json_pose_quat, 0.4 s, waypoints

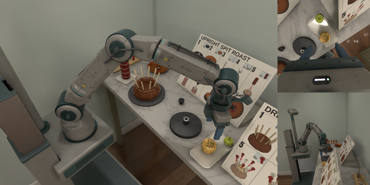R 381 -499 142, 0 0 -100, -66 -75 0, 78. Base. Camera -141 -687 786, 49 56 -67, 71 -70 -7
{"arm": {"position": [0.381, -0.499, 0.142], "rotation": [0.001, -0.936, 0.353, 0.002], "gripper": 0.078}, "base": [0.000, 0.000, 0.000]}

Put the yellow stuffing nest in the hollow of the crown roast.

{"arm": {"position": [0.379, -0.504, 0.040], "rotation": [0.000, -0.937, 0.349, 0.002]}, "base": [0.000, 0.000, 0.001]}
